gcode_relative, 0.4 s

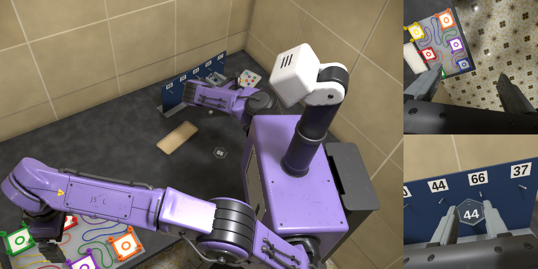R 160 -748 905, 62 -77 -11, -78 -63 1, 43. L 580 140 1284, 0 0 -100, 0 100 0, 94. Base. Camera 344 472 2049, -8 -61 -78, -100 6 6

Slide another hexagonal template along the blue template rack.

T1 G91 G1 X31.7 Y20.5 Z-0.5 A1.1 B0.8 C0.4 S33.3
